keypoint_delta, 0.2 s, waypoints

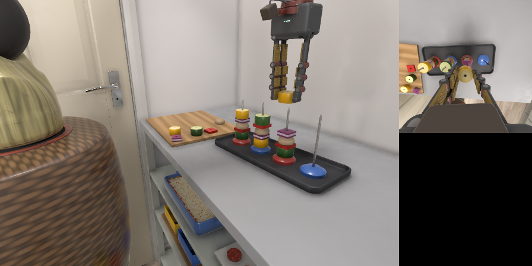R 206 94 539, 0 100 1, 55 1 -84, 37. Camera 279, -1 33 94, 100 3 0

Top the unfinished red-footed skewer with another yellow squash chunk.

R505502494504501495498500503
